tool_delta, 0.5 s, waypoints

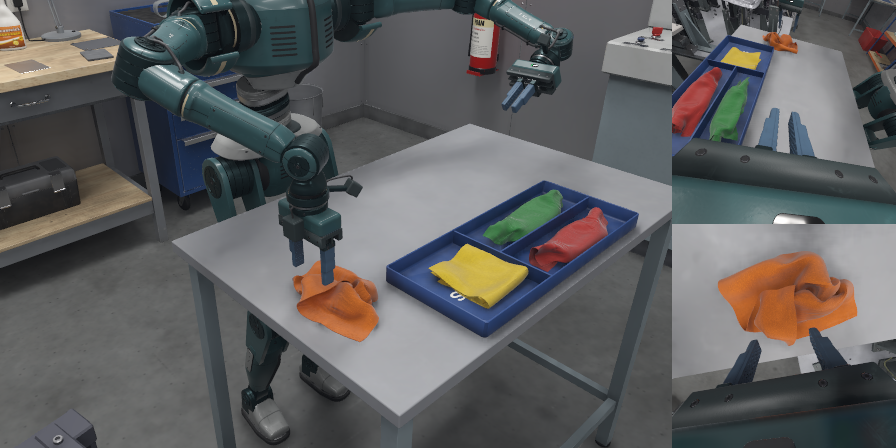R -50 587 886, 2 100 2, 67 0 -74, 68. L 391 457 1345, -63 50 -60, -68 2 73, 15. Base. Camera 665, -1 49 87, 100 2 0

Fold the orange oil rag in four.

R500498511500499500500 L500500500500500500500 B500500500
